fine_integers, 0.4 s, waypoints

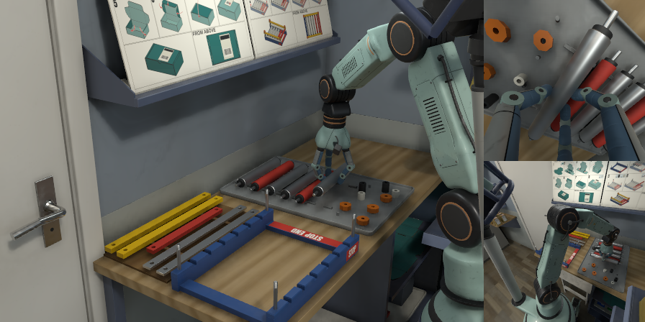R 346 -273 915, 3 -1 -100, 99 -11 3, 29, tips 0 -29 147, 15 11 145, -16 11 145. Base. Camera -49 1118 1527, 40 -84 -37, -90 -43 -1
34632,-27304,91467,23214,20797,240,2931,0,-2942,14705,1521,1137,14467,-1609,1112,14505,0,0,0

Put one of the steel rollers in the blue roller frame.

35172,-17975,95659,20134,23793,180,1419,0,-1664,14242,1495,266,14272,-1486,305,14301,-24,10,0
